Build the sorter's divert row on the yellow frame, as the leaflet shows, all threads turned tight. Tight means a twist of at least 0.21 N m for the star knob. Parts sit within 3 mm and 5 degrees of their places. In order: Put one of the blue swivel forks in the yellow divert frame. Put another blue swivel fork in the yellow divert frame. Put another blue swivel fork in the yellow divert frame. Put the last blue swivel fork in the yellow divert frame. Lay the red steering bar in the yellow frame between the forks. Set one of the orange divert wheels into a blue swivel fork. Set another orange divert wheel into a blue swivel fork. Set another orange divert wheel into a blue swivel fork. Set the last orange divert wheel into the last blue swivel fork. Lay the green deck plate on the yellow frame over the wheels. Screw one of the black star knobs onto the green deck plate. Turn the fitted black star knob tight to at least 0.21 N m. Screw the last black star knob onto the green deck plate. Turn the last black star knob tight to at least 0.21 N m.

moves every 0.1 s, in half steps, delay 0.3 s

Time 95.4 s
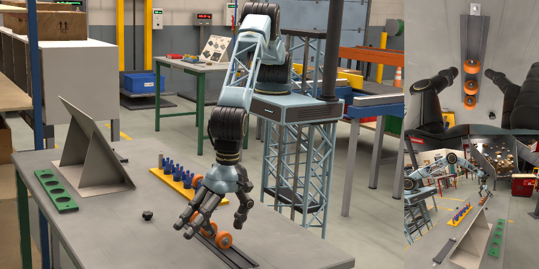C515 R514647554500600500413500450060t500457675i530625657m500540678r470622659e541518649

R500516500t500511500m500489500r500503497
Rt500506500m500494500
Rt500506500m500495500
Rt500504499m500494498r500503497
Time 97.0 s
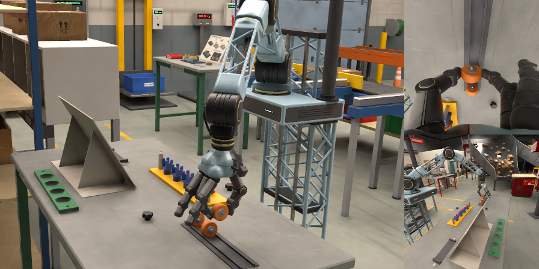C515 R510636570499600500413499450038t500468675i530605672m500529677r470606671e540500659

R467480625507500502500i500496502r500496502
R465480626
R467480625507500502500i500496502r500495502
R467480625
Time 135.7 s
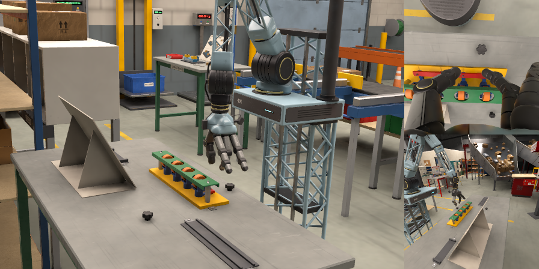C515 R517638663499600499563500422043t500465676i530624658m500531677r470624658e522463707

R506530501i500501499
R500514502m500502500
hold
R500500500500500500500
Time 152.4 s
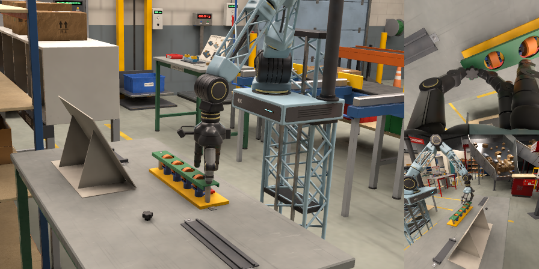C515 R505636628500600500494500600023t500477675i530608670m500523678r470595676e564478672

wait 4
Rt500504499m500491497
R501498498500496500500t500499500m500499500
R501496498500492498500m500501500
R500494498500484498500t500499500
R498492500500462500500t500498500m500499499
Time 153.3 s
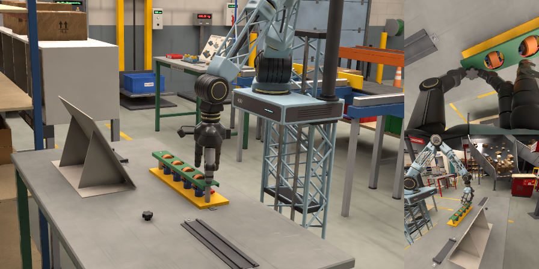C515 R505636628500600500495500600025t500476675i530608670m500524678r470595676e564478672

R500492500500436500500m500499499
R500494502500412500500t500495500i500501499m500503499r500502499
R499498502500398500500t500492501i500508494m500505499r500515492
R498500500498390500500i500511492m500506499r500517491
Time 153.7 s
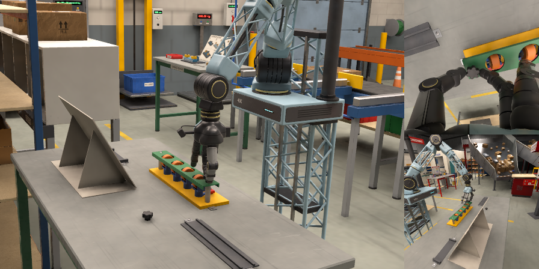C515 R505634627500600500476500597029t500475675i530608670m500527679r470595676e562477673

R500500500500388500500i500510492m500504500r500517490
R499500502500388500500t500497500m500501500r500515489
R500500502500388500500t500498500i500505496r500513490
R500500502500388498500i500507494r500510492
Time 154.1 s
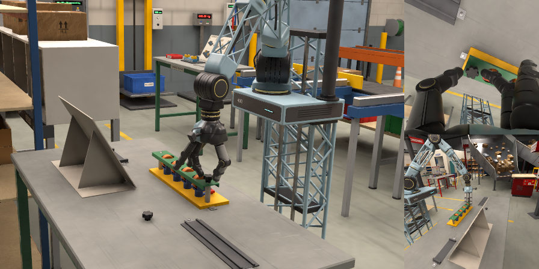C515 R505634627500600500412500547042t500468676i530614666m500533678r470610668e551473679

R500500500500388498500i500507494
R498500500500388500500r500503498
R500500500500388500500i500505496
R500498502500388500500
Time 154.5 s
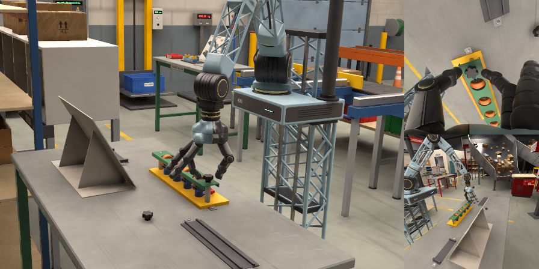C515 R505634627500600500402501478043t500466676i530616664m500532678r470623658e543471683

R498500500500388498500
R498500500500388498500i500505496
R500500500500388500500i500505496
R500500502498388500500
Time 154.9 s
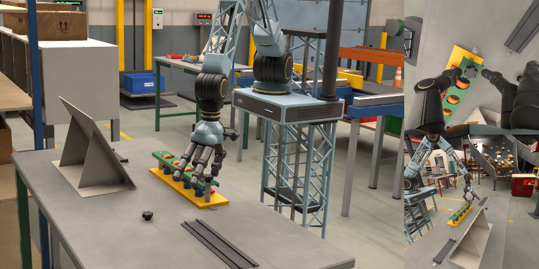C515 R505634627500600500458500409043t500466676i530620661m500532678r470625657e530471689

R502500501500388500500
R499500502500388498500
R500500500500390498500
R499500502500392500500
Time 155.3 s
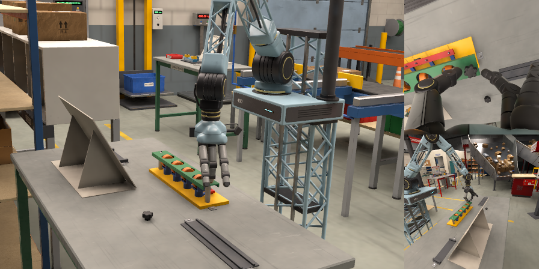C515 R505634627500600500537500407043t500466676i530624658m500532678r470625657e520472694

R500500502500392500500
R500500500500392500500
R498500500500394498500
R500502502500398498500
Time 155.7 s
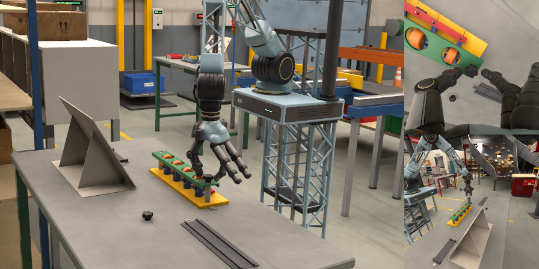C515 R505634627500600501592500462043t500466676i530625657m500532678r470625657e509475699

R500504502498404500500
R500504500498424500500t500504500m500496500
R500506500500450500500t500507500m500493500
R500506500500474500500t500510500m500490500
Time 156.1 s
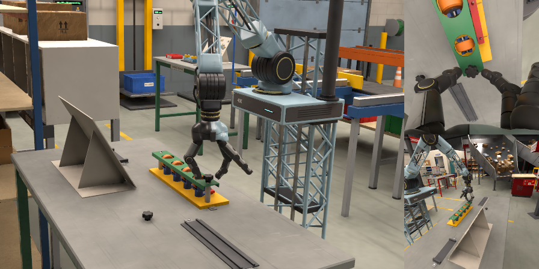C515 R505634627500600500594500534043t500466676i530625657m500532678r470625657e499479704

R500506500500492500500t500511500m500489500
R502502501500508500500t500502499i500499501m500496499r500499501
R500500500500520500500t500504498i500495504m500491497r500496503
R500500500500546500500t500508497i500493506m500485494r500492506
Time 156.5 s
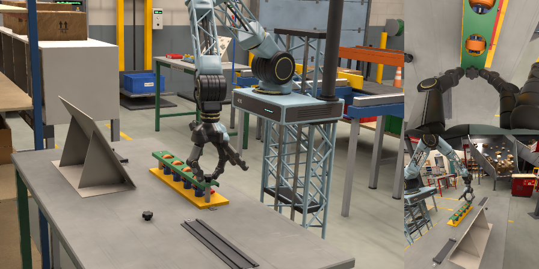C515 R505635627500600500583500556027t500474676i530625657m500524678r470625657e495482705

R500500500500576500500t500510497i500493506r500492506
R500500500500598500500t500510497i500492506m500484495r500492506
R500498498500606500500i500492506r500492506
R500498498500608500500t500510497i500492506r500492505
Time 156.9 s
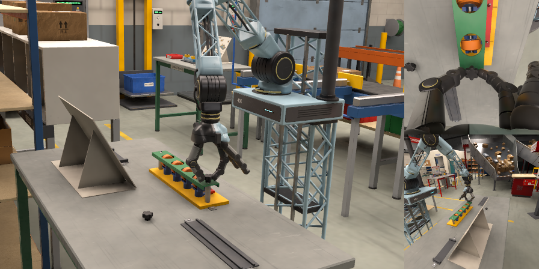C515 R505636627500600500596500528023t500476675i530619662m500522677r470618662e500479703

R500498498500608500500i500492505r500492505
R500500498500608500500i500492505r500492505
R500500498500610500500r500492505
R500498498502612500500i500493504r500492505
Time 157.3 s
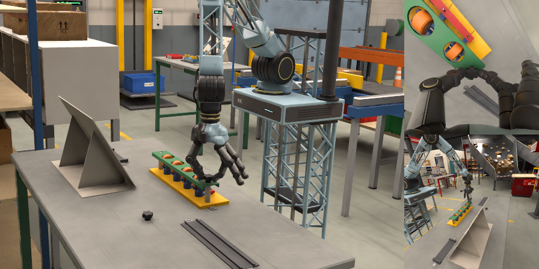C515 R505636627500600500588500453023t500476675i530610669m500522677r470609669e510475698

R500500498502612500500r500492504
R500500498500612500500
R500498498500612502500i500497501r500496502
R500500498500612500500
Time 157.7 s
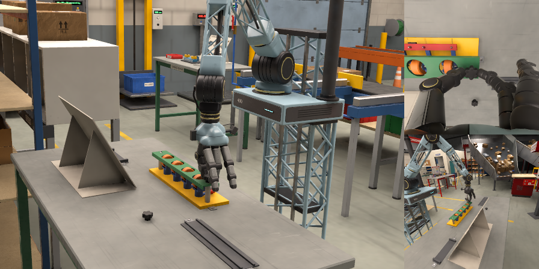C515 R505636627501600501527500404023t500475675i530602674m500521677r470600674e520473693

R500500498500612500500i500497501r500498501
R500498498500612500500i500496502m500486495
R501500498502612500500
R501500498500614500500e559502471
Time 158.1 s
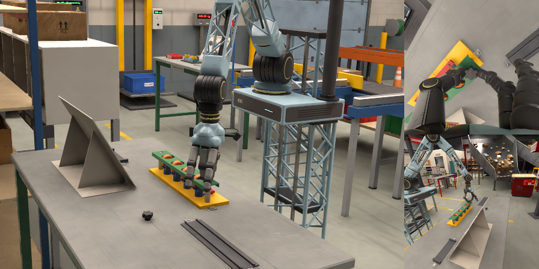C515 R505636627501600500449500414023t500475675i530598675m500521677r470596676e530472688

R501500498500614500500
R501500498500612500500
R501500496502612500500
R501498496502612500500
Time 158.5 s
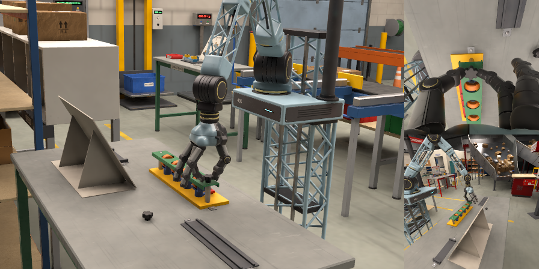C515 R505636628501600500402501478023t500475675i530595677m500521677r470595676e541472682

R501500496500612500500
R501500496500612502500
R501498496500610500500
R501500496500604500500
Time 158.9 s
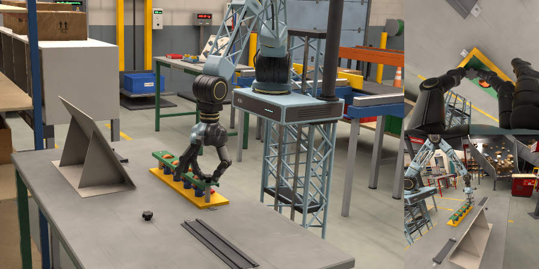C515 R505636628501600500417501556023t500476675i530595677m500522678r470595676e551474677

R500500498500594500500
R500498498500570500500
R500500498500536500500
hold
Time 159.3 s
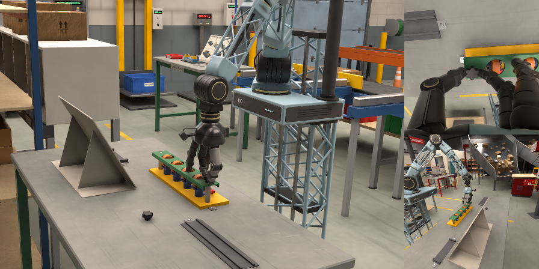C515 R505636628501600500477500597023t500477675i530595677m500523678r470595676e561477673

hold
R500500500500500500500
hold
hold
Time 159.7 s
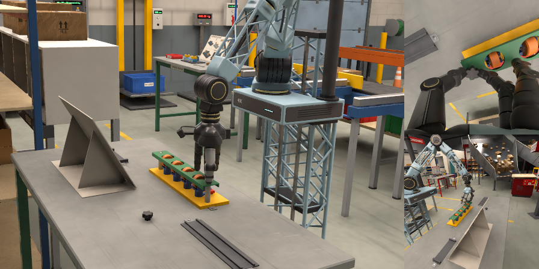C515 R505636628500600500494500600023t500477675i530595677m500523678r470595676e564478671

hold
Rt500507497m500484494
R500498498t500503499m500493498
R500496498500494500500t500499500m500500501
R500494498500486500500m500501500
R500492500500460500500t500499500
R500492500500434500500t500498500m500499499
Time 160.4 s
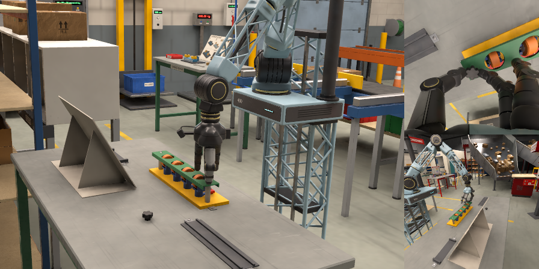C515 R505636627500600500493500600025t500477675i530595677m500525678r470595676e564478672

R500494502500410500500t500497500m500500499
R499496502500398500500t500493500i500505497m500503499r500505497
R498498500500392500500t500489500i500517491m500506499r500517491
R498500500500392500500i500517491m500506499r500523486
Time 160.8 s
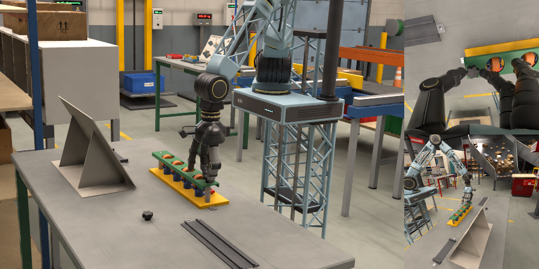C515 R505634627500600500462500592029t500475675i530595677m500528679r470595676e561476674

R500502500500392500500t500495501i500516490m500503500r500519488
R500500502500390498500i500515489r500514489
R500498502500388498500i500510492m500499500r500509493
R499498502500388500500t500501500i500509492m500499500r500506495
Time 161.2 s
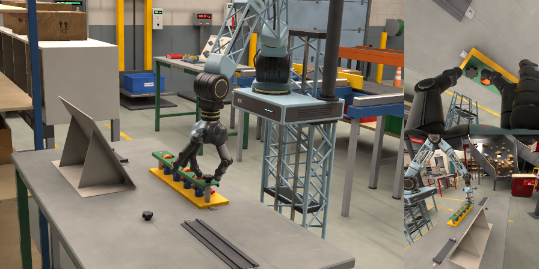C515 R504634627500600500405500530045t500465675i530612668m500533678r470615665e549472680

R500500500500388500500
R500500500500388498500r500501499
R498500500500388498500
R499500502500388500500
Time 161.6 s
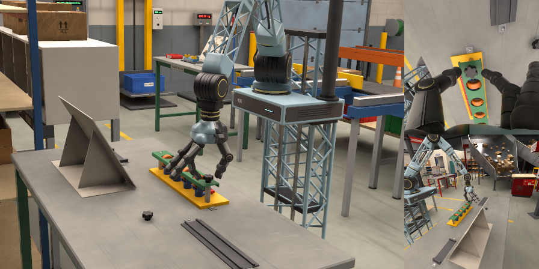C515 R505634627500600501413500451044t500465676i530623658m500532678r470624658e538471685

R502500500500388500500i500501500
R502500500500388498500
R498500500500390498500
R499500502498390499500
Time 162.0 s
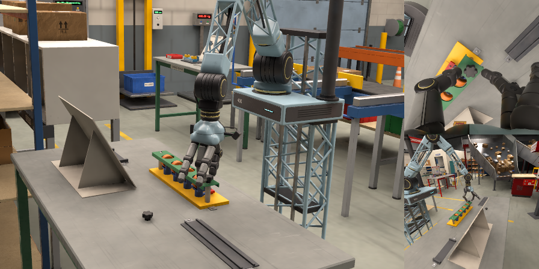C515 R505634627500600501476501403044t500466676i530625657m500532678r470624657e528471690

R500500502498388500500
R500500502500388500500
R500500502500390500500
R500500500500392500500
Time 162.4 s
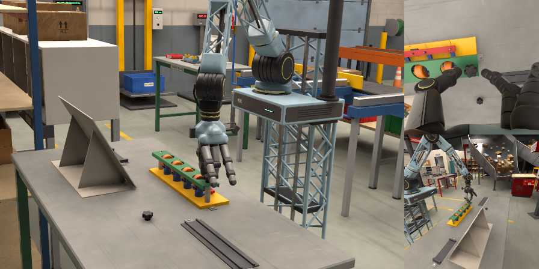C515 R505634627500600500553500415044t500466676i530625657m500532678r470624657e517473695

R500500502500394500500
R500500500500394498500
R498502500500398498500
R499504502500404500500
